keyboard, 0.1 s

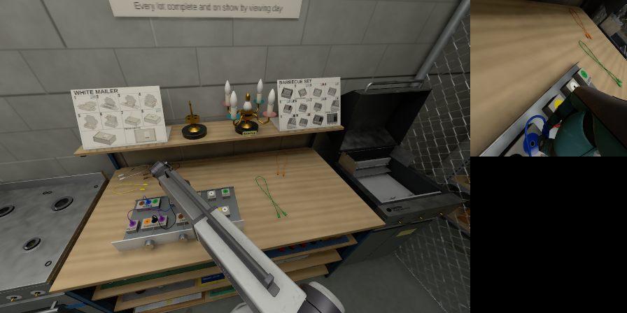R -300 762 628, -18 98 -11, 91 20 36, 0, tips 15 40 122, 16 63 122, 6 36 86, -8 31 77, -18 32 69. Base. Camera 825, 0 61 79, 100 0 0

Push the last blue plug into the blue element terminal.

> r1 middle 0 -1 -1 ring 0 0 -1
